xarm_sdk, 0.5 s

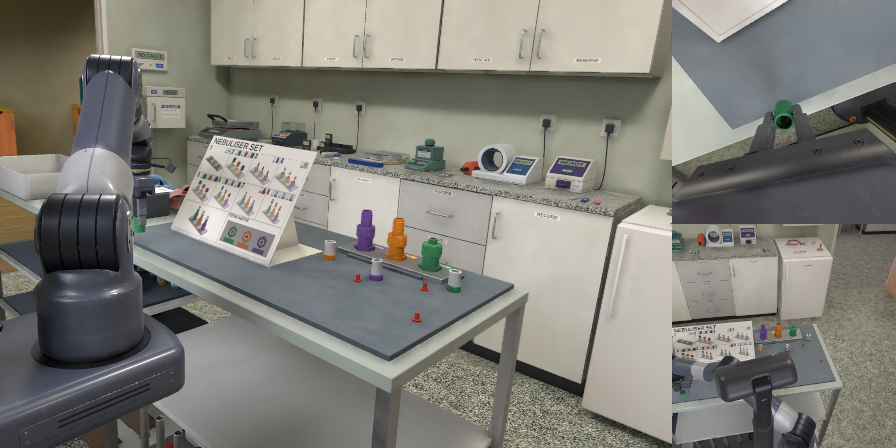R 419 501 69, 0 0 -100, -15 -99 0, 27. Base. Camera -262 -725 421, 75 62 -25, 65 -76 6
arm.set_servo_cartesian([418.8, 500.8, 68.9, -180.0, -0.1, -8.6])
arm.set_gripper_position(209)
base.move(0.0, 0.0, 0.0)

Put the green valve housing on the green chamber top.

arm.set_servo_cartesian([351.9, 422.0, 129.4, -180.2, 0.2, -8.6])
arm.set_gripper_position(131)
base.move(-0.1, -0.2, 0.0)
